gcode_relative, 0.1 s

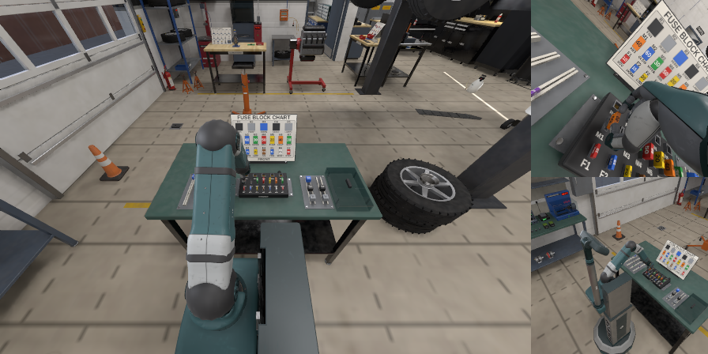R 58 -591 80, 0 0 -100, -3 -100 0, 14, tips 18 26 107, 17 66 109, 7 45 62. Base. Head -90 47. Camera -60 93 817, 0 -69 -73, -100 0 0

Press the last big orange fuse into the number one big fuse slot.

G91 G1 X0.0 Y0.0 Z0.0 A0.0 B0.0 C0.0 S0.0
